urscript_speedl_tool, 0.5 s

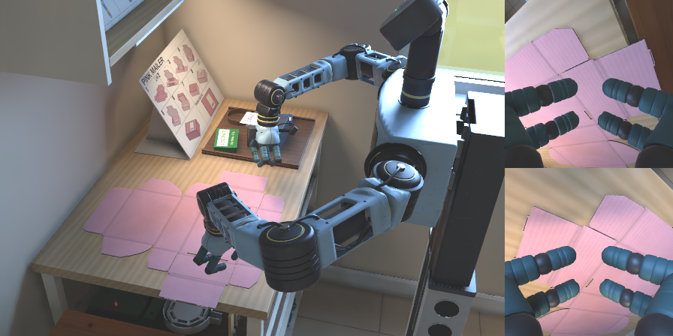R 47 973 1387, -6 98 -21, 28 -18 -94, 20, tips 19 -18 108, 19 18 107, -19 18 107, -19 -17 107. L -52 972 1000, 5 98 21, -71 18 -68, 19, tips 19 19 108, 19 -17 107, -19 -17 107, -19 17 107. Base. Camera 1062, 1 58 82, 100 -1 0

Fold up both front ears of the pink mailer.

speedl(in_tool([0.030, 0.042, 0.019, -0.03, 0.00, 0.66]), a=5) # right
rq_move(200) # right
set_thumb([0.000, 0.000, 0.000]) # right
set_index([0.000, 0.000, 0.000]) # right
set_middle([0.000, 0.000, 0.000]) # right
set_ring([0.000, 0.000, 0.000]) # right
speedl(in_tool([0.029, -0.043, 0.019, 0.02, -0.01, -0.64]), a=5) # left
rq_move(200) # left
set_thumb([0.000, 0.000, 0.000]) # left
set_index([0.000, 0.000, 0.000]) # left
set_middle([0.000, 0.000, 0.000]) # left
set_ring([0.000, 0.000, 0.000]) # left
set_base([0.000, 0.000, 0.000])
